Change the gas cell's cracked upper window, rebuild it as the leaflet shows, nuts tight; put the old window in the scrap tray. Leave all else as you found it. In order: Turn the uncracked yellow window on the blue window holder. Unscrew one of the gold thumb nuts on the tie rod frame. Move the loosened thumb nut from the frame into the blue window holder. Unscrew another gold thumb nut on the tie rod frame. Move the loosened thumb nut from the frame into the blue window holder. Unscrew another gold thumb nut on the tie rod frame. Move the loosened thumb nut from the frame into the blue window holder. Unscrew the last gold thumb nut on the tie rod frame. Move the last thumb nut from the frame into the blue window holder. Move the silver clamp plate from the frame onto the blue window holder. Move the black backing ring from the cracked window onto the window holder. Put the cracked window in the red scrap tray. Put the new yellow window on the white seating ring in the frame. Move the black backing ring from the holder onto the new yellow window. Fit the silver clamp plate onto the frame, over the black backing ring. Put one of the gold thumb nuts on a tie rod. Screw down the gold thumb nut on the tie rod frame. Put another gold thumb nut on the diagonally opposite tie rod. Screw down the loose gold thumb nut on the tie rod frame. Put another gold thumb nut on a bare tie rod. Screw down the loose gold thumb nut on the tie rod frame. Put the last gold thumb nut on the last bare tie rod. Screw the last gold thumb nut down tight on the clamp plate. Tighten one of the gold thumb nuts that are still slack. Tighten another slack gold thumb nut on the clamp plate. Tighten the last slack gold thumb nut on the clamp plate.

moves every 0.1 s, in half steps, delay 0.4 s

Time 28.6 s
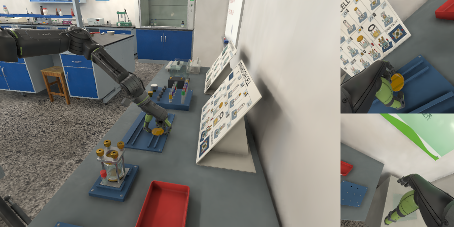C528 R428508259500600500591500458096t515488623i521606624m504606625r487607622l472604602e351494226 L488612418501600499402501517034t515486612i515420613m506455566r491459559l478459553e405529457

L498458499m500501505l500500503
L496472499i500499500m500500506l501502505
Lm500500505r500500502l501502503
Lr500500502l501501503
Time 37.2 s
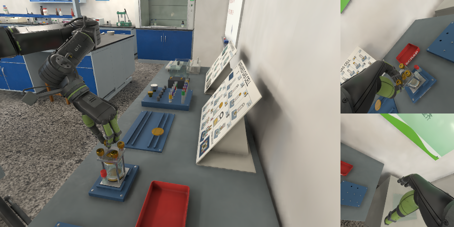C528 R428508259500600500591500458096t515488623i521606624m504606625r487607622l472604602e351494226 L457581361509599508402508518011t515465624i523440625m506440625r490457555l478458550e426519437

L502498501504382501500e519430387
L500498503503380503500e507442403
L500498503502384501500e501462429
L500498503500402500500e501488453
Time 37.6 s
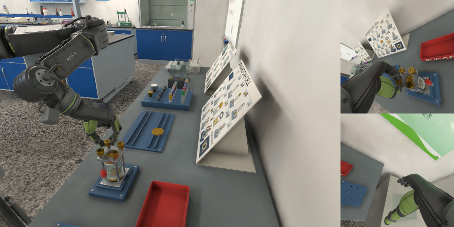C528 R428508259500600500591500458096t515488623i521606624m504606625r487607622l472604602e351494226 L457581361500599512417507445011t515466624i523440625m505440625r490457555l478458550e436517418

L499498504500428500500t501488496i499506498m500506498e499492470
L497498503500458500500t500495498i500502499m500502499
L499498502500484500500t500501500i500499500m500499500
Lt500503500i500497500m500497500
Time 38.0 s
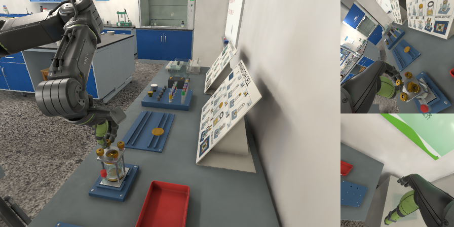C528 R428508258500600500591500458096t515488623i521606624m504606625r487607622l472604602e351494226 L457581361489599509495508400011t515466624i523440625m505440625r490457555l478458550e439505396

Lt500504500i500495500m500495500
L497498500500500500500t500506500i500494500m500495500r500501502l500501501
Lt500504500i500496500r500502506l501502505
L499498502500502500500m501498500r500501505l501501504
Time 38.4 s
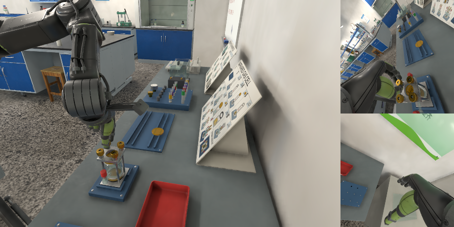C528 R428508259500600500591500458096t515488623i521606624m504606625r487607622l472604602e351494226 L457581361488599507515508401014t515468624i523439625m506439625r490457555l478458550e439504394

L499496502500520500500r500501507l501501506
L497492500500546500500
L494490500500576500500r500501504l501501504e492472509
L494490500500598500500r500500502l500500502e489466522
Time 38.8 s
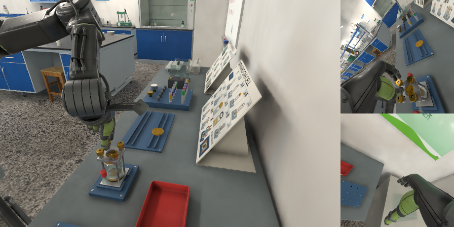C528 R428508259500600500591500458096t515488623i521606624m504606625r487607622l472604602e351494226 L457581361487599507514508401024t515473624i523433625m506434625r490459560l478460554e439505394

L494492500500608500500e487470536
L494496500500610500500r500500501
L496498502498610499500e488508585
L496500502497610500500e486548617
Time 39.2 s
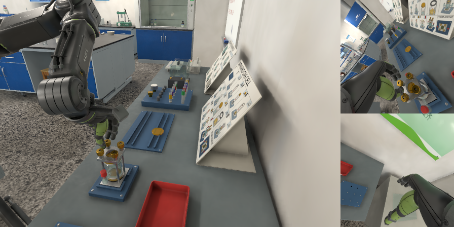C528 R428508259500600500591500458096t515488623i521606624m504606625r487607622l472604602e351493226 L457579361492599512462508408025t515473624i523433625m507433625r490460565l479461559e437499397

L495500503497610500500e472574640
L498498506498608499500
L499496507498604499500
L497496503498598499500
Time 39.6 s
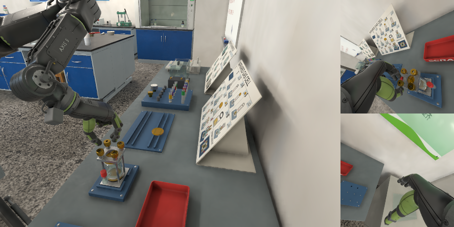C528 R428508259500600500591500458096t515488623i521606624m504606625r487607622l472604602e351493226 L457579361503599513406507467025t515473624i523433625m507433625r490460566l478461559e434501415

L497498503497588500500
L500498503497576500500
L502498504499568502500
L502498504499564502500
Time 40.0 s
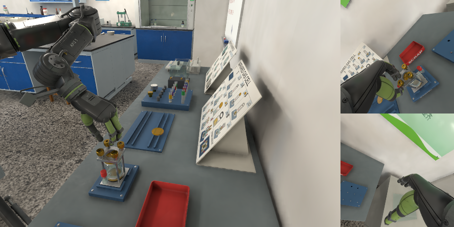C528 R428508259500600500591500458096t515488623i521606624m504606625r487607622l472604602e351494226 L457579361511599507410507544025t515473624i523433625m507433625r490460566l478461559e421512442

L502496501497560500500
L502496501498558499500
L502498501498556499500e505512497
L500498500500558500500
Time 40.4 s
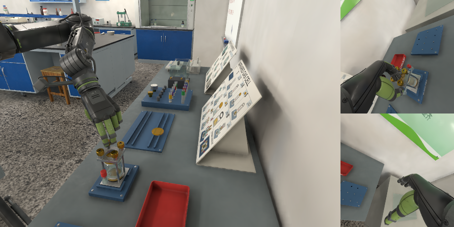C528 R428508259500600500591500458096t515488623i521606624m504606625r487607622l472604602e351494226 L457580362512599500446507584025t515473624i523433625m507433625r490460566l478461559e412517452

L499498502500564500500e523516483
L500496500498570499500
L497500500499576502500
L500496497500592500500e556492438
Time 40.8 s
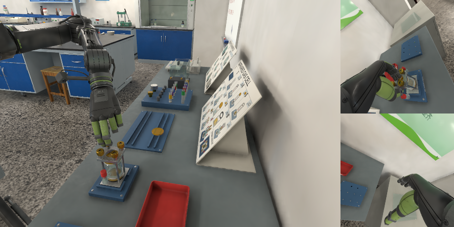C528 R428508259500600500591500458096t515488623i521606624m504606625r487607622l472604602e351494226 L457580362511599494485508599025t515473624i523433625m507433625r490460566l478461559e413518451

L500496497498604499500
L501496498498610499500
L500498497500612500500e565500395
L500502497502612501500
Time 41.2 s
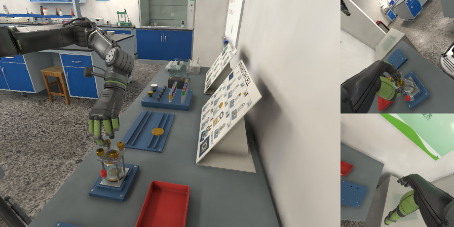C528 R428508259500600500591500458096t515488623i521606624m504606625r487607622l472604602e351494226 L457579362505599488543509590025t515473624i523433625m507433625r490460566l478461559e421519443

L500504497501612498500e547498387
L498506499501612498500
L498502499503602497500t500496500i500503500m500505500e523496412
L498502499503570497500
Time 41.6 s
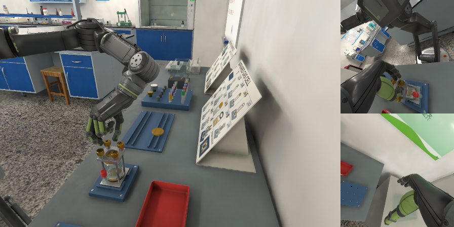C528 R428508259500600500591500458096t515488623i521606624m504606625r487607622l472604602e351493226 L458579361494599485595510528025t515473624i523433625m507433625r490460566l478461559e435520423

L500500500503538497500t500496500
Lt500497500i500503500m500505500
Lt500497500m500505500
Lt500497500i500503500m499500500
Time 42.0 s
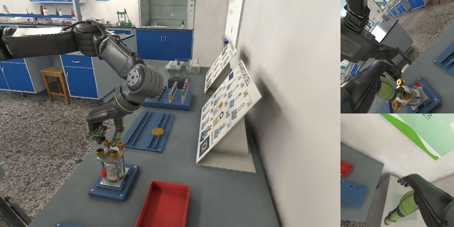C528 R428508259500600500591500458096t515488623i521606624m504606625r487607622l472604602e351494226 L458580361487599492591509460019t515470624i523436625m507437625r490460566l478461559e440519406

Lt500496500i500503500
L499498502500492500500t500499500i500499500m500502499
L497498503500470500500t501494498i499502499m500506498r500500499l501500499e498500514
L497498503500442500500t501489496i499505498m500509497r500500497l501500497
L496498505500412500500e486506562
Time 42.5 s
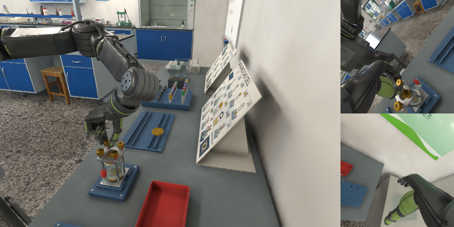C528 R428508259500600500591500458096t515488623i521606624m504606625r487607622l472604602e351494226 L458580361487599494588509454014t515467624i524438625m506439626r490460566l478461559e440519405

L496498505500392500500t501488496i499506498r500500497
L496496505500384500500t502487496m500508497r500500497l501500498e461502604
L495496503500382500500t502486495i499507498l501499498
L493496502500382500500m500509496r500500497l500500498e438496605
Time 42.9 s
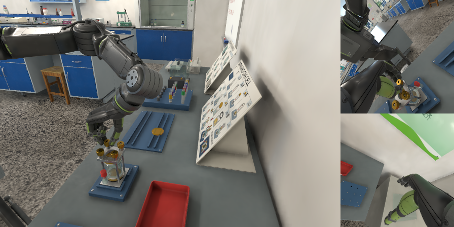C528 R428508259500600500591500458096t515488623i521606624m504606625r487607622l472604602e350493226 L458581361489599490598509484011t515466624i523438625m506440625r490460564l479461557e438520413

L493496502500386500500r500500497l500500498
L494496500498398499500l500500498
L494498500498408499500r500499497l500499498e445498561
L496498499498418499500
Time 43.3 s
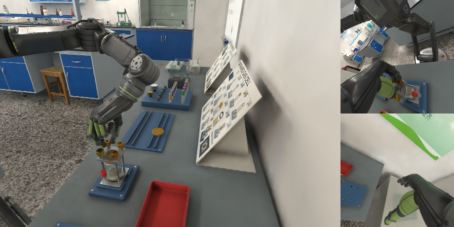C528 R428508259500600500591500458096t515488623i521606624m504606625r487607622l472604602e351494226 L458581361500599487576509565011t514465624i524439625m506440625r490460561l479460555e427519436

L494496498498430499500
L494496498500438500500r500499499l500499499
L494496498500442500500
L494498498500440500500
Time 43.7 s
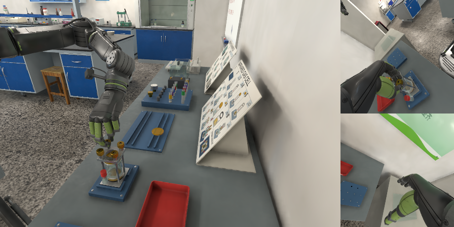C528 R428508259500600500591500458096t515488623i521606624m504606625r487607622l472604602e351494226 L458581362508599490519508598010t514465623i524439625m507441625r490460558l479460553e417520447

L495498496500438500500t503486496m499508497r499499499e503508500
L495496496501438498500
L495498496501438498500
L497498495500428500500
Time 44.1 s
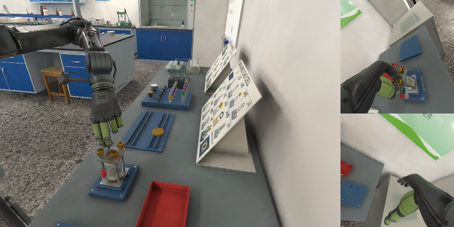C528 R428508259500600500591500458096t515488623i521606624m504606625r487607622l472604602e351494226 L457581362512599496465508594010t514465623i524439625m507441625r490459557l478459551e411520453

L498498496500418500500
L500498494501408498500
L500498494503396500500
L501498496503386500500e580488374
